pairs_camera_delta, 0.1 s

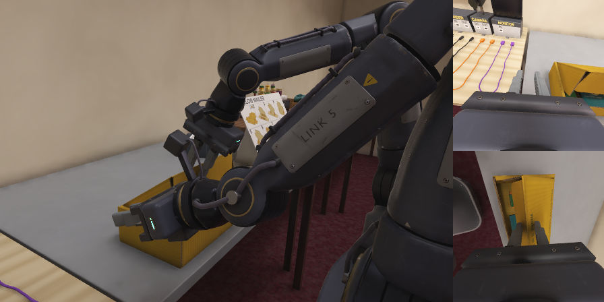R -63 37 665, -39 81 43, -78 -54 32, 26. L -152 99 489, -82 21 53, 48 -23 84, 25. Base. Camera 396, 5 -96 -28

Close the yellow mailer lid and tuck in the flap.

R: position x=+2 y=+6 z=+1 rotation rx=+1.3 ry=-0.4 rz=+1.6 grip=-3 | L: position x=+0 y=+0 z=+0 rotation rx=+0.1 ry=+0.0 rz=+0.1 | base forward=+0 left=+0 turn_left=+0.0
